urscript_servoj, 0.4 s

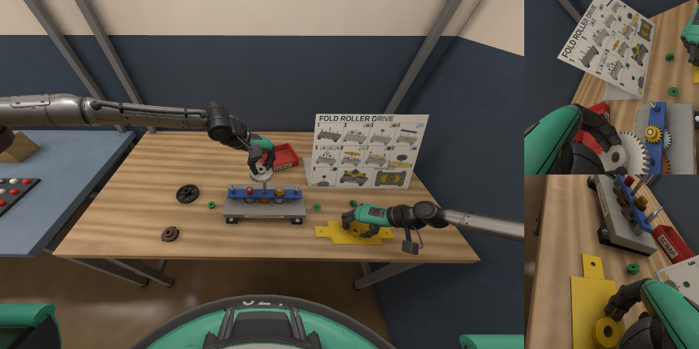R joints 81 81 -124 104 121 -20 -65, 349 -325 20, -1 -1 -100, 59 81 -2, 43, tips 15 18 124, 24 76 125, 7 76 125, -10 40 66, -21 39 59. L joints 101 36 -111 107 76 -40 28, 463 4 213, 0 2 -100, -63 77 2, 24, tips 16 -27 124, 24 -66 125, 7 -66 125, -10 -43 55, -22 -42 51. Torso joints 368. Base. Head 0 47. Camera 90 0 604, 66 0 -75, 0 -100 0
servoj([1.4160, 1.4212, -2.1716, 1.8161, 2.1144, -0.3515, -1.1363]) # right
rq_move(140) # right
set_thumb([0.015, 0.018, 0.124]) # right
set_index([0.024, 0.076, 0.125]) # right
set_middle([0.007, 0.076, 0.125]) # right
set_ring([-0.010, 0.040, 0.066]) # right
set_little([-0.021, 0.039, 0.059]) # right
servoj([1.7671, 0.6342, -1.9455, 1.8665, 1.3258, -0.6897, 0.4874]) # left
rq_move(191) # left
set_thumb([0.016, -0.027, 0.124]) # left
set_index([0.024, -0.066, 0.125]) # left
set_middle([0.007, -0.066, 0.125]) # left
set_ring([-0.010, -0.043, 0.055]) # left
set_little([-0.022, -0.042, 0.051]) # left
set_torso([0.368])
set_base([0.000, 0.000, 0.0000])
set_head([0.0005, 0.8212])

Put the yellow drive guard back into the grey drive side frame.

servoj([1.4130, 1.4190, -2.1711, 1.8140, 2.1194, -0.3497, -1.1409]) # right
set_thumb([0.015, 0.017, 0.124]) # right
servoj([1.7721, 0.5961, -1.9552, 1.8471, 1.3173, -0.6791, 0.5164]) # left
rq_move(230) # left
set_thumb([0.016, -0.043, 0.119]) # left
set_index([0.022, -0.059, 0.123]) # left
set_middle([0.006, -0.058, 0.123]) # left
set_ring([-0.011, -0.043, 0.056]) # left
set_little([-0.021, -0.042, 0.051]) # left
set_base([0.000, 0.000, -0.0003])
set_head([0.0006, 0.8188])
